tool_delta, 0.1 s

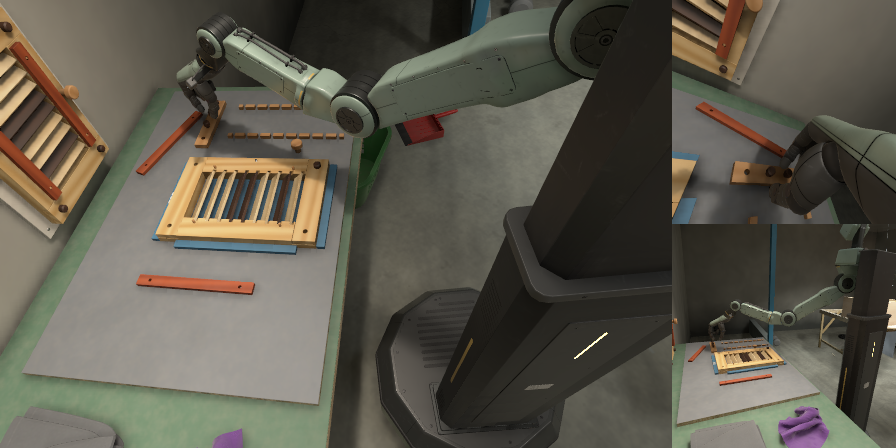R -404 649 858, -3 100 3, -82 -4 57, 13, tips 19 33 149, 20 79 150, 8 52 90, -13 49 79. Base. Camera 746, -8 81 58, 100 10 0

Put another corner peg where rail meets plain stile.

R501521516498501504501t500500500i499500500m500500500r500500500 B500500500
